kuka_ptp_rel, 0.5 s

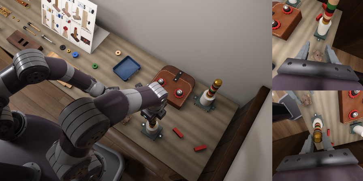R joints 24 4 18 114 0 44 82, 350 -321 253, 0 0 -100, 96 -28 0, 32. L joints -36 27 36 98 112 36 24, 362 -178 136, 7 -72 -69, -100 -9 0, 53. Torso joints 782. Base. Camera 99 -408 1104, 35 22 -91, 45 -89 -4

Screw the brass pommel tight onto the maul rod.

R: PTP_REL {A1 0.25, A2 0.34, A3 0.24, A4 -0.73, A5 0.16, A6 0.66, A7 59.07}
R: GRIP(21.4)
L: PTP_REL {A1 -0.01, A2 0.09, A3 -0.06, A4 -0.07, A5 -0.07, A6 -0.03, A7 0.09}
